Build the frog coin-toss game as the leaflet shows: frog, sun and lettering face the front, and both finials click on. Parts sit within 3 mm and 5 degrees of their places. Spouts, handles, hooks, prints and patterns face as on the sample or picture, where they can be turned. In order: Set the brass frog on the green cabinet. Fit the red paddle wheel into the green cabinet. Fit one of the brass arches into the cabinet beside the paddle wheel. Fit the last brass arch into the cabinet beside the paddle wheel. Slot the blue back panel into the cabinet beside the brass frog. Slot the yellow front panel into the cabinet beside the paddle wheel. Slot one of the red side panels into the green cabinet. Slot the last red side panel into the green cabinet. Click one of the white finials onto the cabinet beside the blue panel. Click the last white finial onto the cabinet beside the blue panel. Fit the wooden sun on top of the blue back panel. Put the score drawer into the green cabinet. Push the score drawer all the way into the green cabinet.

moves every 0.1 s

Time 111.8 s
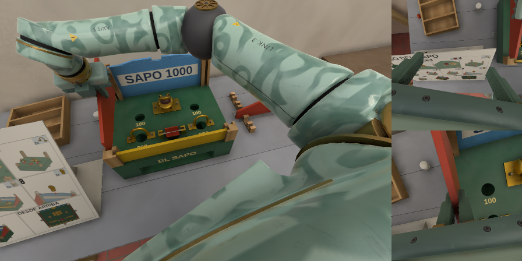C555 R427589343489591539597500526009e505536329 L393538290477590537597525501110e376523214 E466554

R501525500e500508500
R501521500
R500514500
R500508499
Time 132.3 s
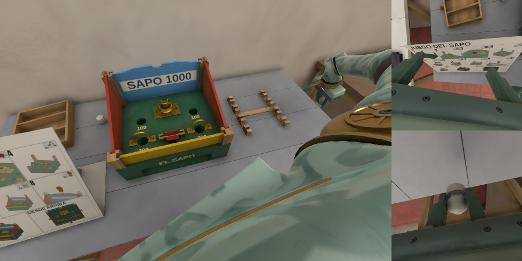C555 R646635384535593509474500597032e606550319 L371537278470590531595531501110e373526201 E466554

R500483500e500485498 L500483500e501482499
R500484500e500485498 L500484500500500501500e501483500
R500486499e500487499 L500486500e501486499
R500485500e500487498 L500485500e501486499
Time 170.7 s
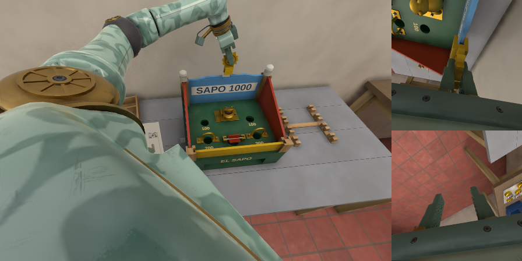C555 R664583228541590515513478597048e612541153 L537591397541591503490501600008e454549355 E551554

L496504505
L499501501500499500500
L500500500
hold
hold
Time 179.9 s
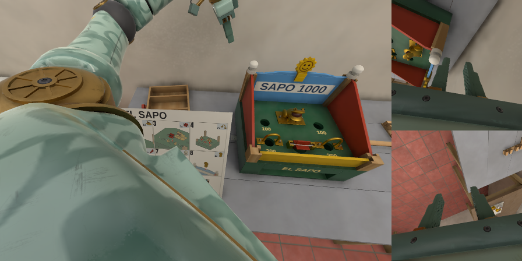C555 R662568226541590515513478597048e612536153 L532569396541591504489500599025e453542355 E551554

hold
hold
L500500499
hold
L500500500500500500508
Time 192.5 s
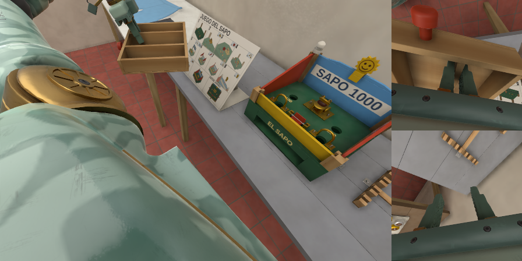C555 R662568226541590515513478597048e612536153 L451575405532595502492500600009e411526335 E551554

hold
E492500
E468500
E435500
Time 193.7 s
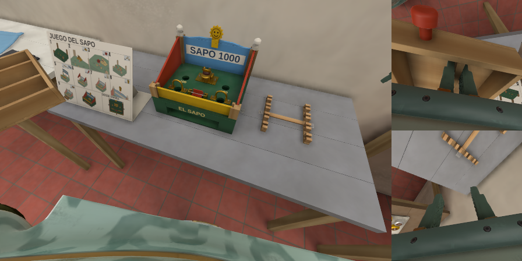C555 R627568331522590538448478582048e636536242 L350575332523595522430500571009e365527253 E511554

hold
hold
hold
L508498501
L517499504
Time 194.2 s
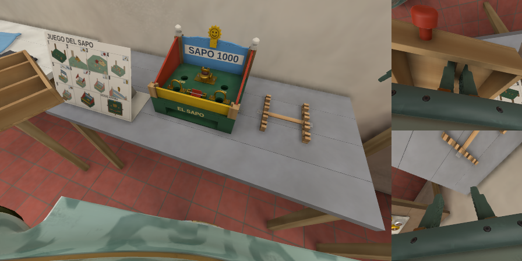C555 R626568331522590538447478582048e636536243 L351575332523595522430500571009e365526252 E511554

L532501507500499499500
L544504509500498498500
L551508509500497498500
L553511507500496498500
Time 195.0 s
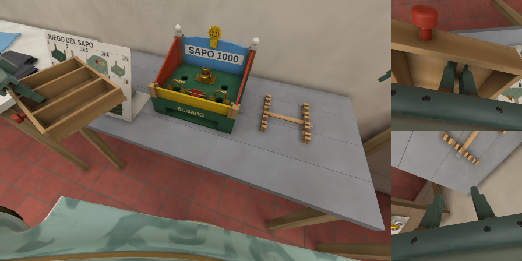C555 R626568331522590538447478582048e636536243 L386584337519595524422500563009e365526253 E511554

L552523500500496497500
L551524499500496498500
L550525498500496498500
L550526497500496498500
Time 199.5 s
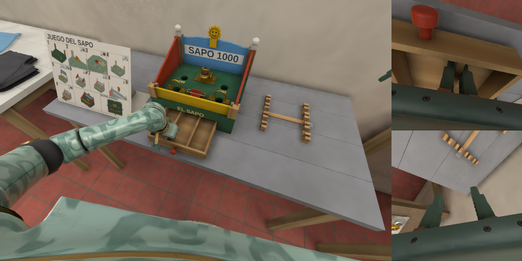C555 R626568331522590538447478582048e636536243 L473649346512595528406501534009e408589291 E511554

L511497528
L511498528502500499500
L511498528
L510497526
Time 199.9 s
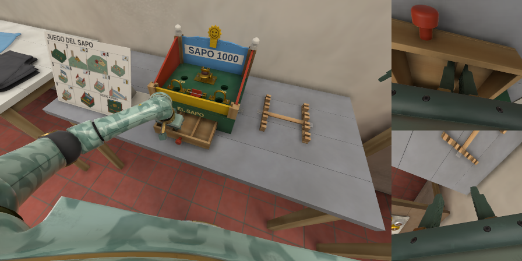C555 R626568331522590538447478582048e636536243 L478649358512595529406501535009e417588297 E511554

L509497524
L507497519
L504498512
L502498505
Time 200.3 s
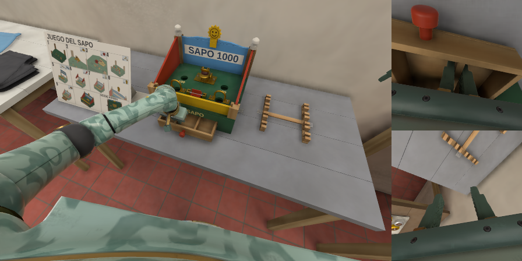C555 R626568331522590538447478582048e636536243 L481649368512595529406501535009e424587301 E511554

hold
hold
hold
L500499500500500500516
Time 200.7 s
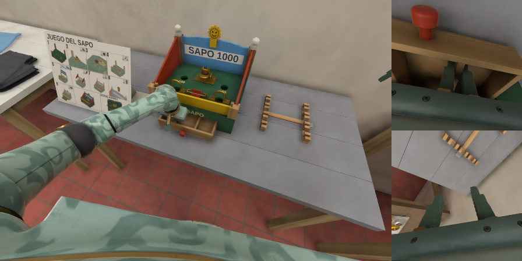C555 R626568331522590538447478582048e636536243 L482649368512595529406501535009e424587301 E511554

hold
hold
hold
hold
hold
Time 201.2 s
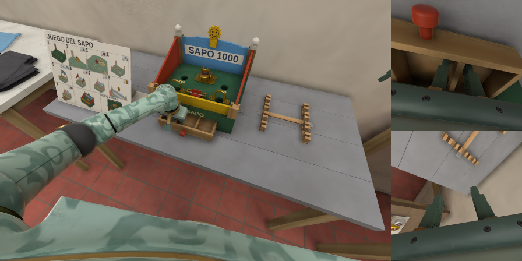C555 R626568331522590538447478582048e636536243 L482649368512595529406501535025e425586301 E511554

hold
hold
L499500500
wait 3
L500493499
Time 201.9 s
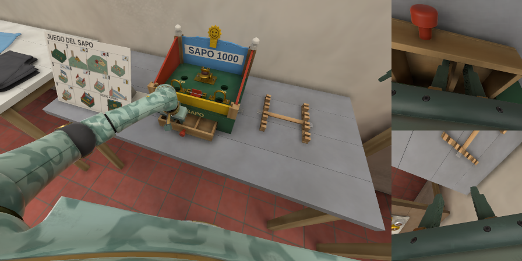C555 R626568331522590538447478582048e636536243 L482649369512595529406501535025e424587301 E511554

L500486499
L498474497
L496468492502500499500
L490475481504500498500
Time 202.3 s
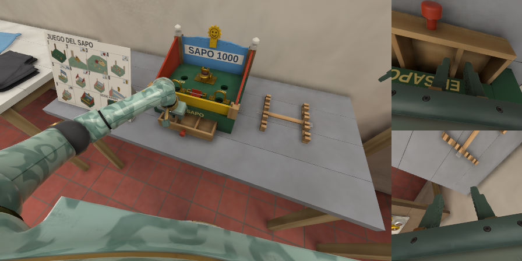C555 R626568331522590538447478582048e636536243 L481639367512594531406501535025e420584301 E511554

L484490469505500498500
L482505466506501498500
L485517472505501498500e472505478
L495524492
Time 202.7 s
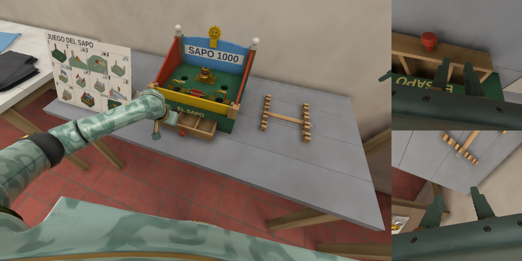C555 R626568331522590538447478582048e636536243 L474640355515591538407501535025e407586293 E511554

L505524514
L512515530
L514505538
L513499537
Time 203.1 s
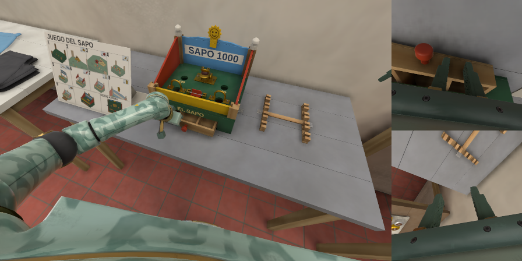C555 R626568331522590538447478582048e636536243 L478647365515591538407501536025e415588297 E511554

L511499530
L508498520
L505498512
L503499507
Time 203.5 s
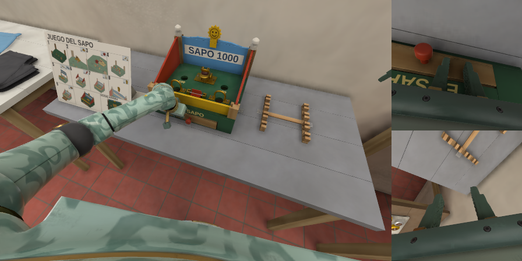C555 R626568331522590538447478582048e636536243 L482646374515591538407501536025e424586302 E511554

hold
L501499503
hold
hold
hold
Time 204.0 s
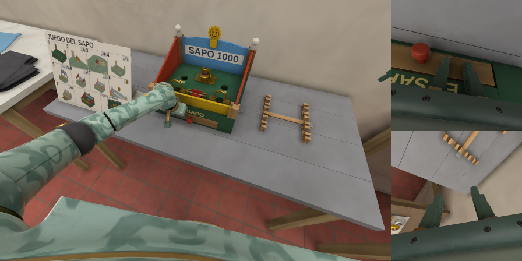C555 R626568331522590538447478582048e636536243 L482647375515592537406501535025e425586302 E511554

L499497497
L496494491
L491491480
L486483474
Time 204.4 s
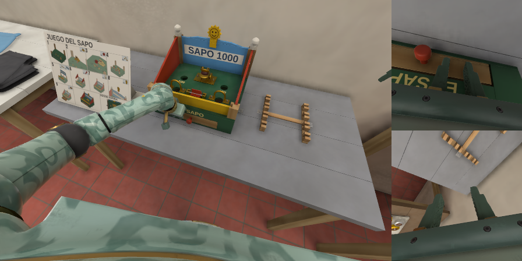C555 R626568331522590538447478582048e635536243 L480644371515591538406501535025e419586299 E511554

L483473480
L482464493
L483461505
L484461511
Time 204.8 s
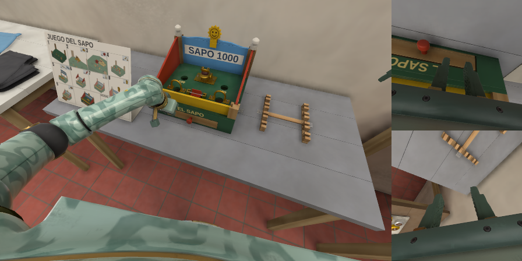C555 R626568331522590538447478582048e636536243 L473631367515591539407501536025e409582299 E511554

L487464513
L489469513
L492478509
L495487506
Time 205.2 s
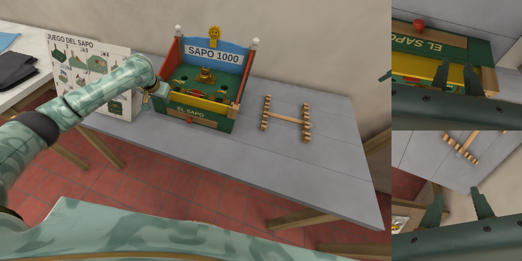C555 R626568331522590538447478582048e636536243 L468618372516591538407501536025e407576302 E511554

L497494503
hold
hold
hold
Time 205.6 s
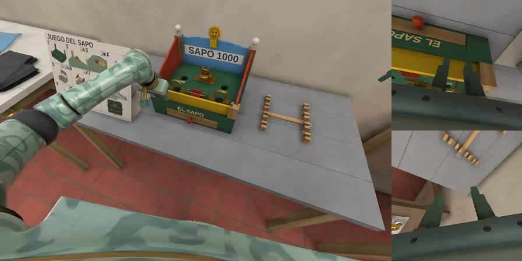C555 R626568331522590538447478582048e636536243 L467617373515591538407501536025e407575302 E511554

hold
hold
hold
L500499499
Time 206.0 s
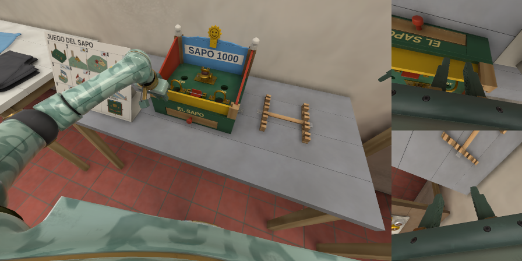C555 R626568331522590538447478582048e636536243 L468617373515591538407501536025e407575302 E511554

hold
hold
hold
hold
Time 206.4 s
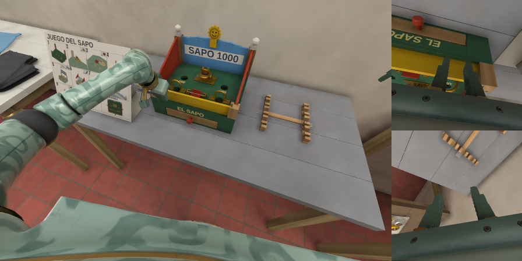C555 R626568331522590538447478582048e636536243 L468617373515591538407501536025e407575302 E511554

done
